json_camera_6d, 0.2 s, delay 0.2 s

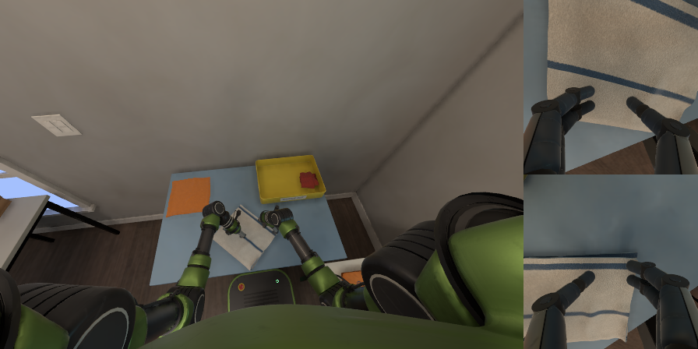R 40 286 947, 7 59 81, 85 39 -36, 44, tips 0 -31 145, 12 30 147, -12 30 147. L -136 312 924, 5 57 82, 89 35 -29, 44, tips 0 31 145, 12 -30 146, -12 -30 146. Base. Head -8 56. Camera 1779, 0 -56 -83
{"right": {"position": [0.040, 0.286, 0.947], "rotation": [0.525, -0.708, 0.472, 0.848, 0.392, -0.356], "gripper": 0.044, "thumb": [0.000, -0.031, 0.145], "index": [0.012, 0.030, 0.147], "middle": [-0.012, 0.030, 0.147]}, "left": {"position": [-0.136, 0.312, 0.924], "rotation": [0.454, -0.740, 0.496, 0.890, 0.348, -0.295], "gripper": 0.044, "thumb": [0.000, 0.031, 0.145], "index": [0.012, -0.030, 0.146], "middle": [-0.012, -0.030, 0.146]}, "base": [0.000, 0.000, 0.000], "head": [-0.138, 0.978]}

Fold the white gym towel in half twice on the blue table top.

{"right": {"position": [-0.036, 0.265, 0.970], "rotation": [0.522, -0.709, 0.475, 0.852, 0.418, -0.315], "gripper": 0.044, "thumb": [0.000, -0.031, 0.146], "index": [0.012, 0.030, 0.147], "middle": [-0.012, 0.030, 0.147]}, "left": {"position": [-0.147, 0.365, 0.896], "rotation": [0.455, -0.740, 0.496, 0.891, 0.381, -0.248], "gripper": 0.044, "thumb": [0.000, 0.030, 0.145], "index": [0.012, -0.030, 0.146], "middle": [-0.012, -0.030, 0.147]}, "base": [0.000, 0.000, 0.000], "head": [-0.139, 0.978]}
